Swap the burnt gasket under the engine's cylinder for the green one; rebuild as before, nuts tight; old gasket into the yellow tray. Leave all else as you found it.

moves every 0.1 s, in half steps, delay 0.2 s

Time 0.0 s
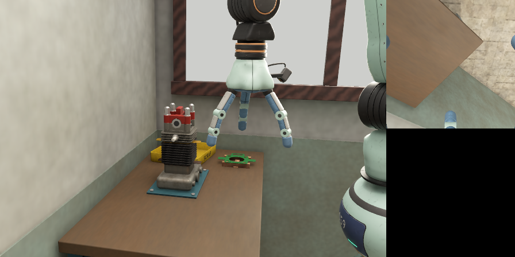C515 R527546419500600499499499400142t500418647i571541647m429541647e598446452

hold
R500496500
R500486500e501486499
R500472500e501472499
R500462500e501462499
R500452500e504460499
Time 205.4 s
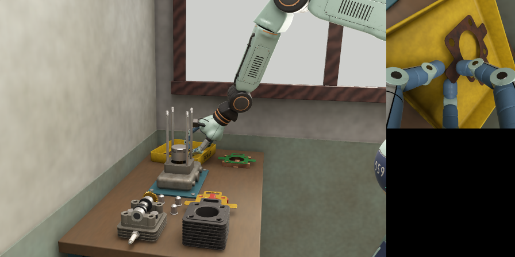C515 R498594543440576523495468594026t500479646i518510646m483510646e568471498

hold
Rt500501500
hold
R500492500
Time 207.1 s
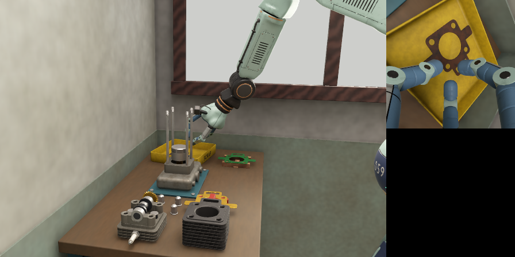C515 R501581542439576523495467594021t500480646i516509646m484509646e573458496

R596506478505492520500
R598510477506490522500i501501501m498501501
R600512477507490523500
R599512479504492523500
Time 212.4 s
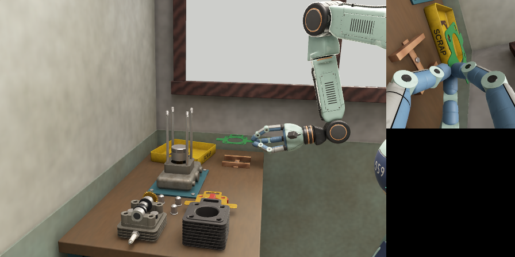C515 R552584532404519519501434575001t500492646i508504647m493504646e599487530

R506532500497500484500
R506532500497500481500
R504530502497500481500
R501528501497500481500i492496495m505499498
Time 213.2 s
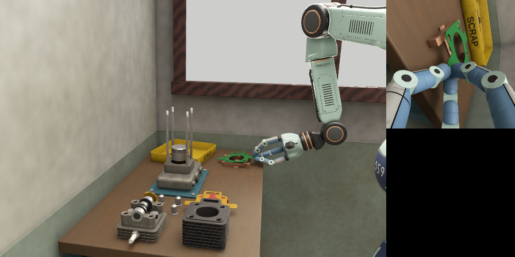C515 R554597533410540517488439578001t500492646i508504647m493504646e597486529

R500506500
hold
hold
R500500500
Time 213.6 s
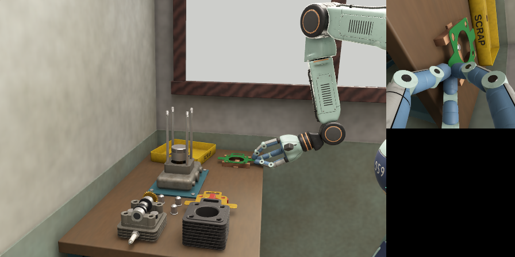C515 R554599533411542518487439578001t500492646i508504647m493504647e597487529

hold
Rt500502499i495496497m504499498
Rt500501500i498499499m501500500
R500498500t500499500i501501500m499501500
Rt500497500i503502500m497502500
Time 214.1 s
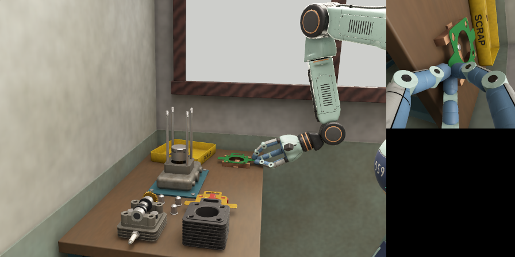C515 R554599533411542518487439578001t500492646i508504647m493504647e597487529

R502498496t500495500i504503500m495503500
R505498493t500489500i509505499m491506500
R503498492t500491500i507504500m492505500
Rm495503500
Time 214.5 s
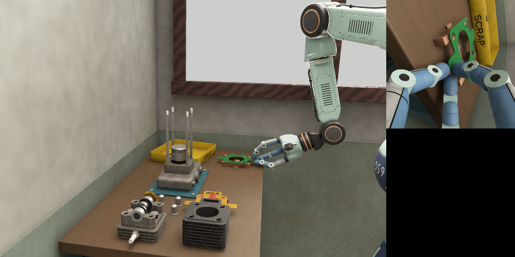C515 R554598532411542518487439578009t500488646i511506647m489506647e597486529

R500500497
hold
hold
R497500497500504500500t500498500i502501500m498501500
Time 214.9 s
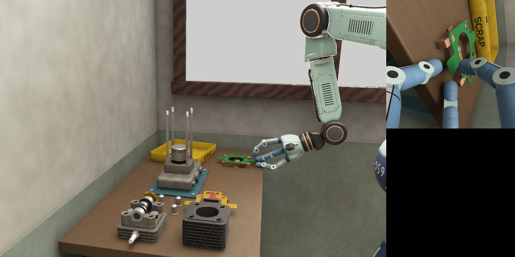C515 R554598531411542518487439578023t500480646i517510647m483510647e597486529

R495498494500506500500
R489500497500504500500t500499500
R487500501
R487500504
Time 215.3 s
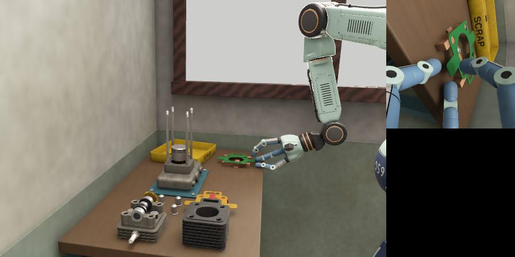C515 R553598531412542520489439579027t500479646i519511647m482511647e594486527

R487500504
hold
hold
hold
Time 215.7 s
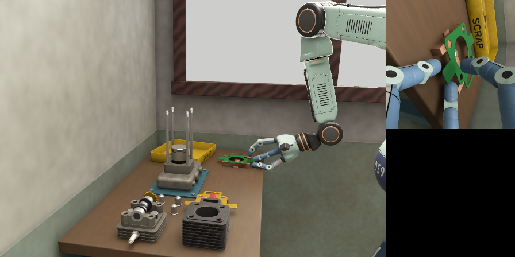C515 R550598531411542520489439579027t500479646i519511647m481511647e593486526

Rt500504500i495497500m504498500
R501502501
R500502503t500504500i495497500m504498500
R500502503t500505500i495497500m504497500
R500504503i495497500m504497500
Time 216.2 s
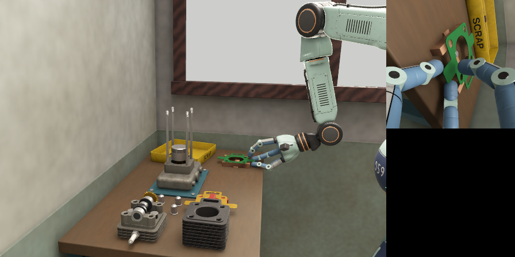C515 R551598532411542520489439579019t500482646i515508647m485509647e593486526

Rt500504500i495497500m504497500
R501502501t500505500i494497499m505497500
R501502501i494497499m505498500
R500502503t500505500i495497500m505497500
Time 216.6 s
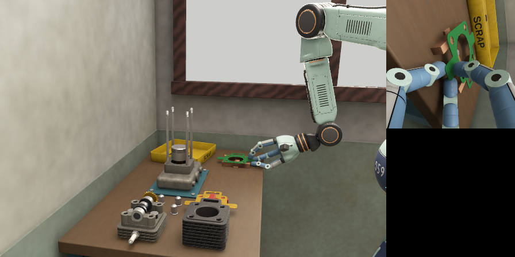C515 R551599532411542520489439579008t500487646i509505647m489506647e593487527

R500502503t500501499i498499498m503499498
Rt500504498i493496496m507497496
Ri493496495
Rm505497497
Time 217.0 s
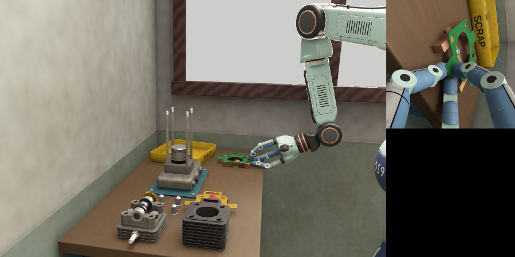C515 R551599532411542520489439579005t500489647i508505648m491505647e593487527

hold
R501498501m505498497
R501494501
R500488500500502506500
